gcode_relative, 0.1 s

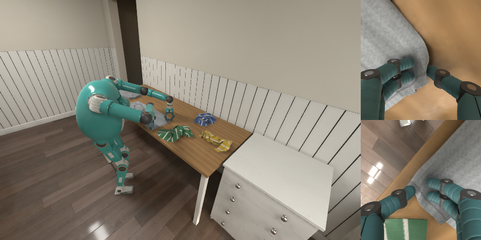R 368 -26 819, 0 0 -100, 21 98 0, 16, tips 0 -17 143, 12 16 145, -12 17 145. L 564 105 818, 0 -1 -100, 98 -21 0, 16, tips 0 16 144, 12 -18 145, -12 -17 145. Base. Camera 345 -1262 1666, 21 83 -52, 98 -21 5

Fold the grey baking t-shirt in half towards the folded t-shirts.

T1 G91 G1 X0.0 Y0.0 Z0.0 A0.0 B0.0 C0.0 S0.0
T1 M100 (thumb) 0.0 4.2 -2.2
T1 M100 (index) 0.0 -3.7 -1.6
T1 M100 (middle) 0.0 -3.7 -1.6
T2 G91 G1 X0.0 Y0.0 Z0.0 A0.0 B0.0 C0.0 S0.0
T2 M100 (thumb) 0.0 -4.9 -2.4
T2 M100 (index) 0.0 4.0 -2.0
T2 M100 (middle) 0.0 4.2 -2.0
